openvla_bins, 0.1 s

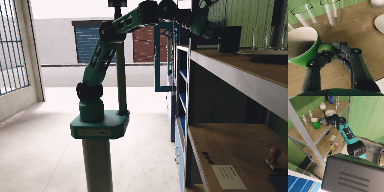R 285 -213 730, 86 48 -18, -38 34 -86, 4, tips 0 -9 121, 19 1 122, 0 10 123, -19 6 123. Camera 458, -2 -96 -27

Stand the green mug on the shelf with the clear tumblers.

128 128 128 128 128 128 12 128 125 129 128 129 128 128 130 128 128 130 128
